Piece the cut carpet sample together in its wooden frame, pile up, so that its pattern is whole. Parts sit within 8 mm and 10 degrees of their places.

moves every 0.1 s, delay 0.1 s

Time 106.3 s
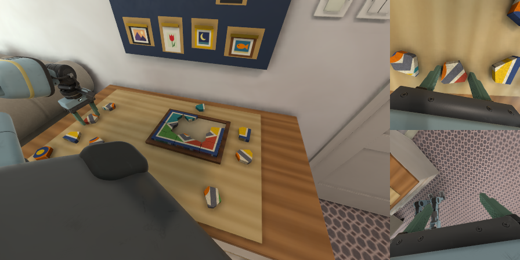C545 R623540197499600501572501431110e588497129 L380616381500600500454500411063e374538308 E543546

hold
L500500500500500500497
hold
L500500500500500500497
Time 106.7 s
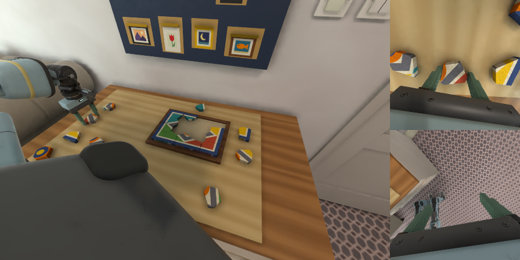C545 R623540197499600501572501431110e588497129 L380616381500600500454500411057e374538308 E543546

hold
L500500500500500500497
hold
L500499500
L500492500500500500508
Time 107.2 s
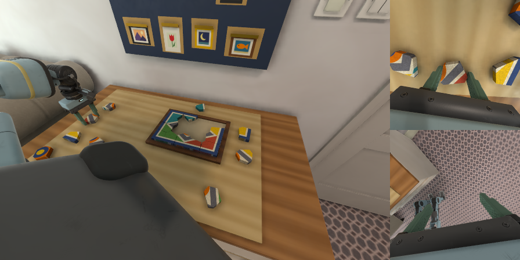C545 R623540197499600501572501431110e588497129 L380616381500600500454500411055e374538308 E543546

L501485500
L508481498500498500500
L518480496500495500500
L532485492499491500500e498500497
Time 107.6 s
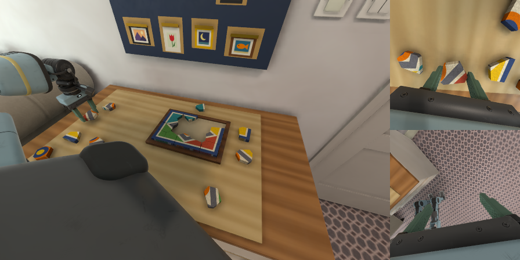C545 R623540197499600501572501431110e588497129 L383610381500600500456500410055e373537307 E543546

L546492490499488500500e499503498
L558497488500484499500
L564499486500482499500
L567500485500482500500
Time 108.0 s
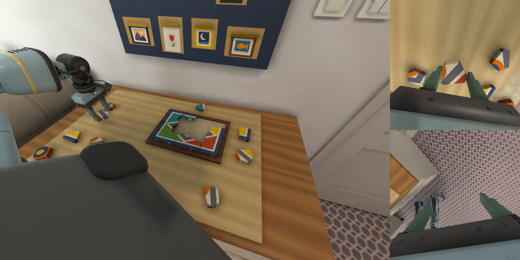C545 R623540197499600501572501431110e588497129 L407607375500600500478500402055e374536307 E543546

L567500485500481500500
L568500485500481499500
L568500485499481499500
L568500485499481499500
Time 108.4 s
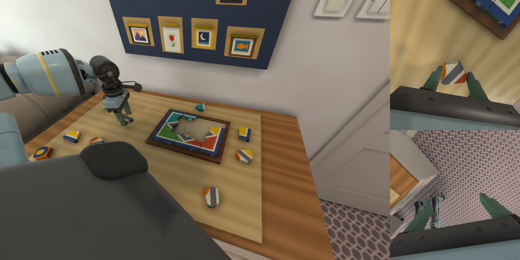C545 R623540197499600501572501431110e588497129 L432607369500600500502500400055e378538314 E543546

L568500485500481499500
L567500485500481500500
L568500484500481500500
L567500485500481499500e543512531
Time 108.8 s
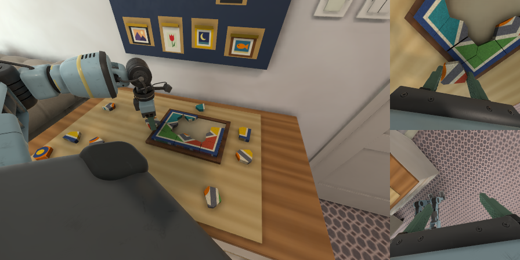C545 R623540197499600501572501431110e588497129 L462607363499600500529500404055e391544327 E543546

L567500485500481499500
L566500486500481499500
L564503485499482500500
L553504488500485500500
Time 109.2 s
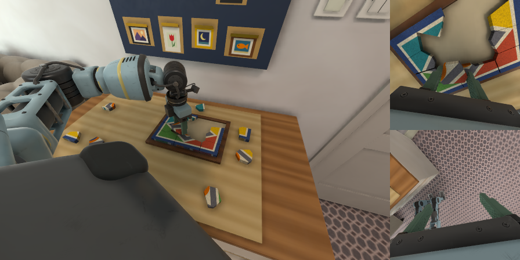C545 R623540197499600500572501431110e588497129 L493607355500600500557500418055e418551342 E543546

L541504491500489499500
L526504495500493499500
L514503497500496500500
L505502499500498500500
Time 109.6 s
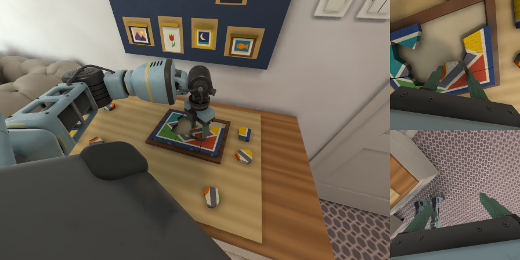C545 R623540197499600501572501431110e588497129 L506609352500600500566500425055e428553344 E543546

hold
hold
hold
L499503500
L499506500
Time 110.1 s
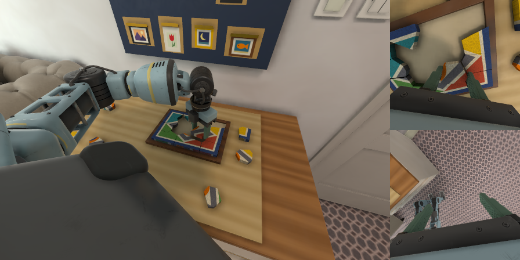C545 R623540197499600501572501431110e588497129 L506609352500600500567500426055e430554344 E543546

L499506500
L500503500
L500502496
L500502492
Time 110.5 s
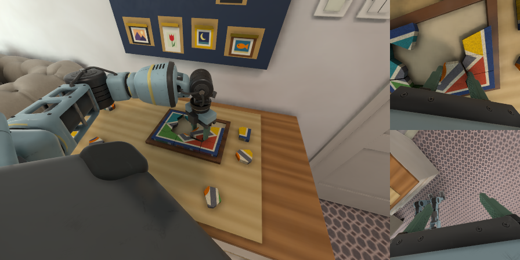C545 R623540197499600501572501431110e588497129 L506611352500600500567500425055e429554344 E543546

L500501494
hold
hold
L500500500500500500510
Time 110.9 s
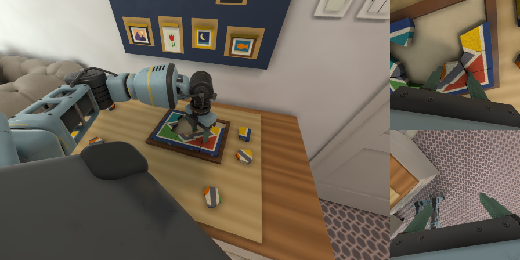C545 R623540197499600501572501431110e588497129 L506611350500600500567500425055e429555344 E543546

L500500500500500500505
L500498500
L500491500
L500484501500501500500
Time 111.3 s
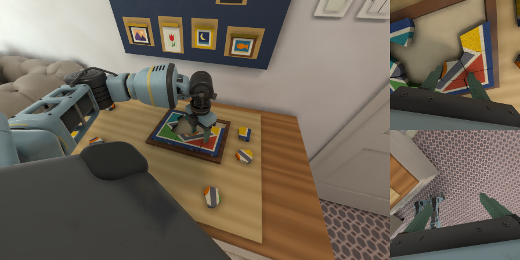C545 R623540197499600501572501431110e588497129 L506611350500600500567500425060e429555344 E543546

L500486506500506500500e500492501
L501492514500513500500e501493501
L502496527500523500500e506494502
L502499537500532500500
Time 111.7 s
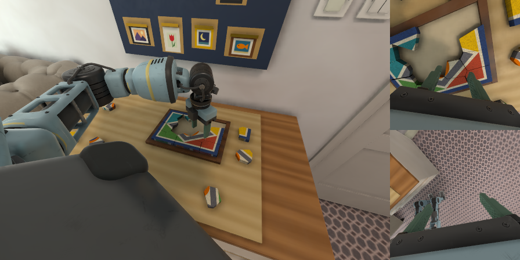C545 R623540197499600501572501431110e588497129 L506606353500600500559500420060e430552345 E543546

L502500542501537500500
L503500544501540500500
L503500545501541500500
L502500545501540500500
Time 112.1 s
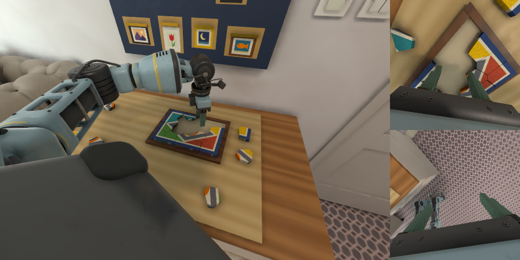C545 R623539197499600501572501431110e588497129 L508606370500600499512499401060e434551345 E543546

L502500545501540500500
L503502543501539500500
L503503543501539500500
L502505538501535500500
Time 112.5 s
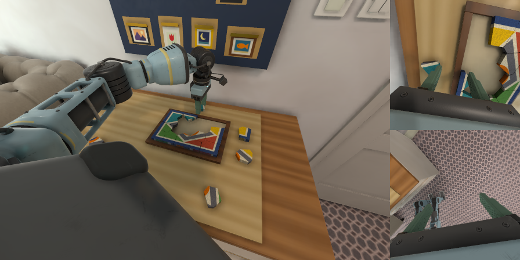C545 R623539197499600501572501431110e588497129 L509606389500600499454499411060e445550346 E543546

L502507533501530500500
L502508524501522501500
L502506513501513500500
L501503506501506500500
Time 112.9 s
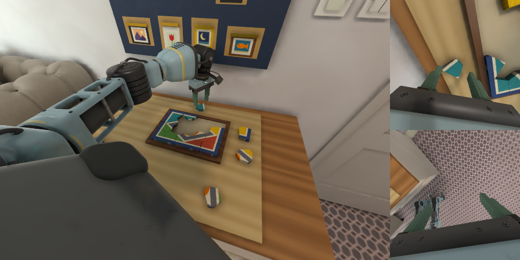C545 R623539197499600501572501431110e588497129 L510608403500600499421500439060e459550345 E543546

hold
hold
L500500500
hold
L500506501
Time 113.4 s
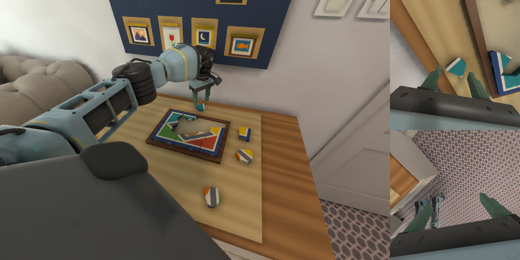C545 R623539197499600501572501431110e588497129 L510609404500600500418500443060e462550344 E543546

L500513501500500500497
L500517501
L500516500
L500511500
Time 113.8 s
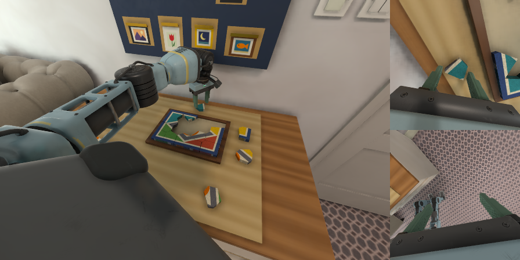C545 R623539197499600501572501431110e588497129 L510614405500600500418500443057e463553343 E543546

L501505500500500500497
L500501500
L500500500500500500497
hold
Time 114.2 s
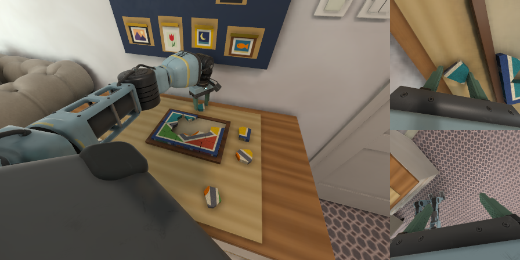C545 R623539197499600501572501431110e588497129 L510616405500600500418500443054e464553343 E543546

L500500500500500500497
L500494500
L500487500
L498481497500504500500
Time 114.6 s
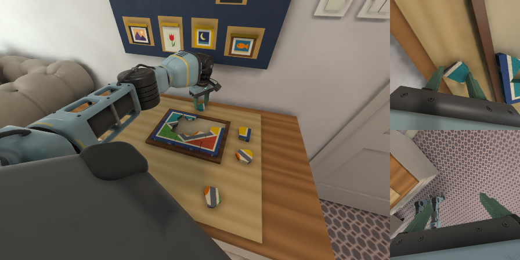C545 R623539197499600501572501431110e588497129 L510615405500600500418500443050e463552344 E543546

L495479492500510500500
L489483485500521500500
L484489477500531500500
L480495470500539500500
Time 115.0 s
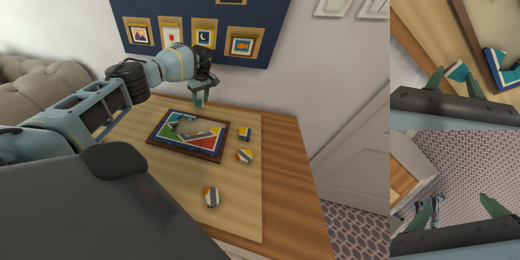C545 R623539197499600501572501431110e588497129 L508608401500600500410500457050e454550345 E543546

L477498465500546500500
L476501463500549500500
L476502464500548501500e458496494
L479504468499543501500
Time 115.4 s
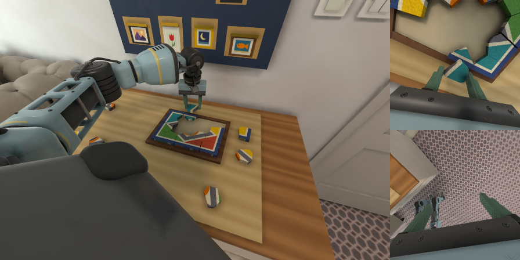C545 R623539197499600501572501431110e588497129 L497607386500600501404500528050e429549345 E543546

L484505474499535500500
L490505483499522500500
L494504491500512500500
L497502496500506500500
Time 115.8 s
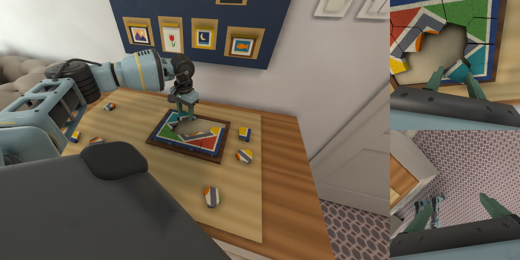C545 R623540197499600501572501431110e588497129 L491608376500600500424500565050e421549343 E543546

hold
L500500500499500500500
L501500500
hold
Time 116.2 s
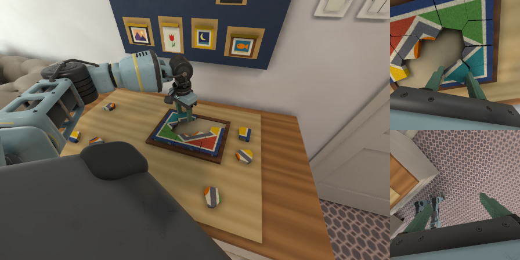C545 R623540197499600501572501431110e588497129 L490609375500600500428500569050e420549343 E543546

L500503500
L500506500
L500506500
L500505500
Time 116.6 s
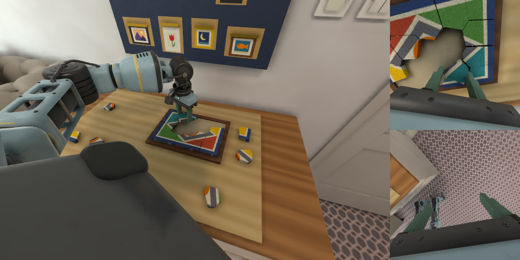C545 R623540197499600501572501431110e588497129 L490610375500600500427500569050e420550343 E543546

L499503502
L497502506
L497501506
hold
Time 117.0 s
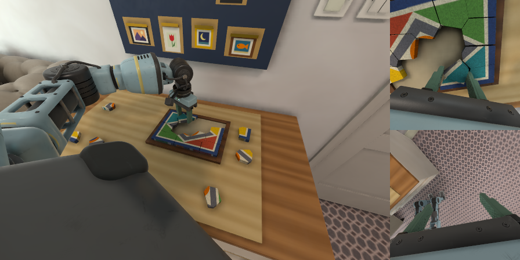C545 R623540197499600501572501431110e588497129 L490612377500600500427500569050e420550343 E543546

hold
L500499500500500500505
hold
hold
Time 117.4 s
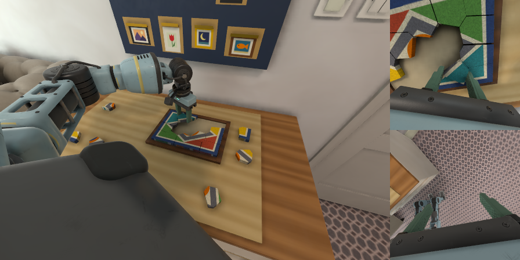C545 R623540197499600501572501431110e588497129 L489612377500600500427500569055e420550343 E543546

L500494500
L500486500500500500523
L505484499500496500500
L511489497500490500500
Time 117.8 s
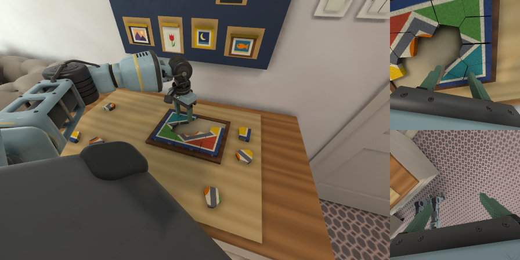C545 R623540197499600501572501431110e588497129 L489609377500600500427501569069e420550343 E543546

L522495493500481500500
L532498490500471500500
L542500487500463500500e534501507
L548500486500458500500e539501506
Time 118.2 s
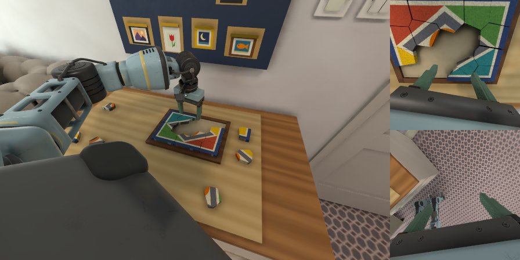C545 R623540197499600501572501431110e588497129 L500606374500600500409500541078e431550345 E543546

L551500485500455500500e545501505
L552500484499453500500
L552500484500453499500
L551500484500454499500
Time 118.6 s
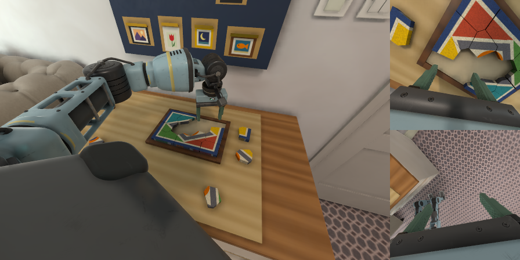C545 R623540197499600500572501431110e588497129 L519605368499600500401499484078e445550346 E543546

L550501485500455499500
L550503485500455500500
L544506486500460500500
L535508489500468499500
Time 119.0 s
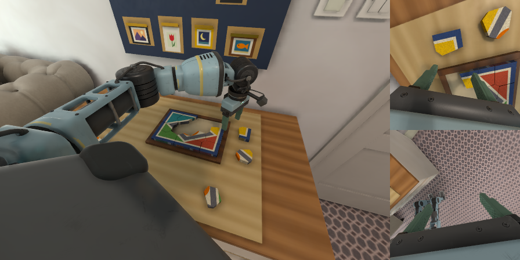C545 R623539197499600501572501431110e588497129 L541606361500600500433500426078e466552343 E543546

L523508493500479499500
L512506496500488500500
L505503499
L502501500
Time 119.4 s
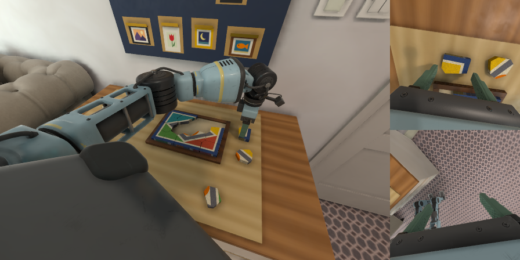C545 R623539197499600501572501431110e588497129 L552609357500600500463500407078e477553339 E543546

L500500500500500499500
hold
hold
L501507501
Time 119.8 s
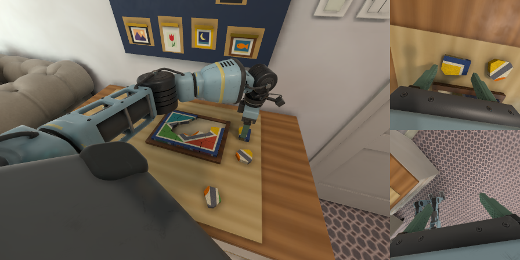C545 R623539197499600501572501431110e588497129 L552609357500600500464500407078e477553339 E543546

L501515501500500500497
L500518500
L499515500
L500509500
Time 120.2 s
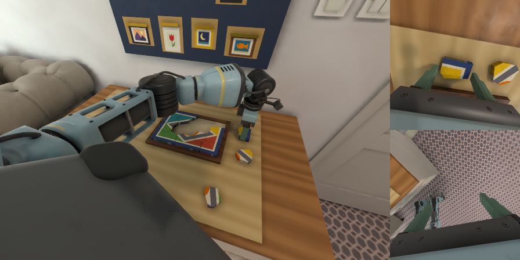C545 R623539197499600501572501431110e588497129 L552615357500600500464500407075e478556338 E543546

L500503500500500500497
hold
L500500500500500500497
hold
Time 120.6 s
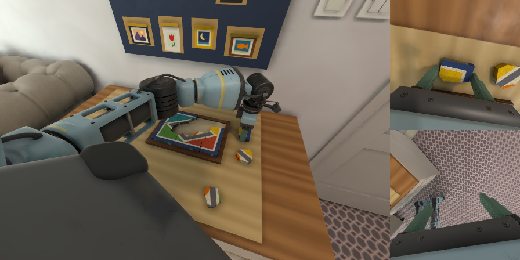C545 R623539197499600501572501431110e588497129 L552617357500600500464500407072e478557338 E543546

L500499500500500500497
L500492500
L499484500
L497480501500495500500
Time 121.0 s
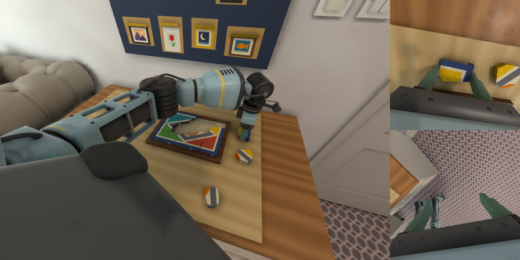C545 R623539197499600501572501431110e588497129 L552615357500600500464500407068e478556338 E543546

L493480503500488500500
L487485505500478500500
L481491507500469500500
L476496509500461500500
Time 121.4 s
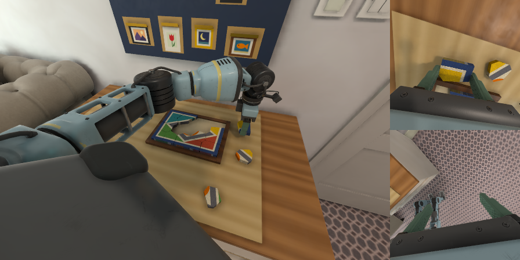C545 R623539197499600501572501431110e588497129 L549608359500600500481500402068e474553340 E543546

L474499510499456500500
L473500510499454500500
L473501510499454500500
L473501510500455500500
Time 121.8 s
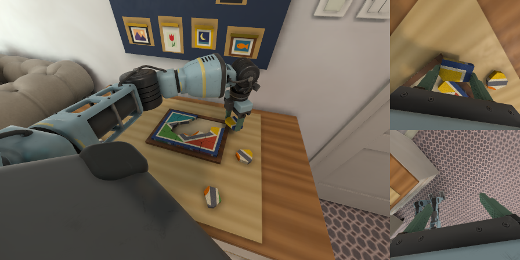C545 R623539197499600501572501431110e588497129 L537606363500600500549500413068e461554344 E543546

L474502510500456500500
L478504508500463500500e481500503
L483505506499472501500
L490504504499482500500
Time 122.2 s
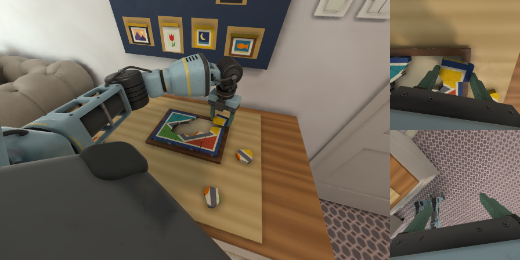C545 R623539197499600501572501431110e588497129 L527608367500600500589500455068e453555345 E543546

L495503502500490500500
hold
hold
L499502501500499500500
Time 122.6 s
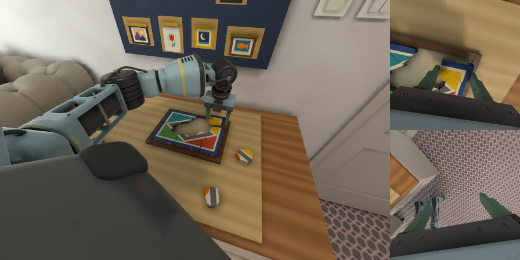C545 R623539197499600501572501431110e588497129 L525609368500600500594500467068e451555345 E543546

L499504501
L499507500
L500509500
L500509500
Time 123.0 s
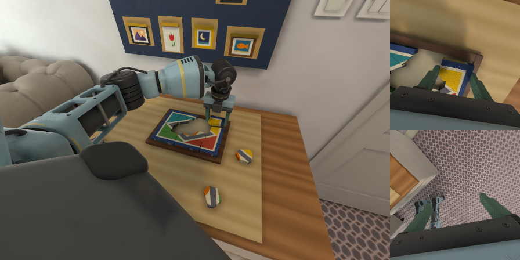C545 R623539197499600501572501431110e588497129 L525610368500600500595500468068e451556345 E543546

L500508500
L503505500
L505503499
L504501499
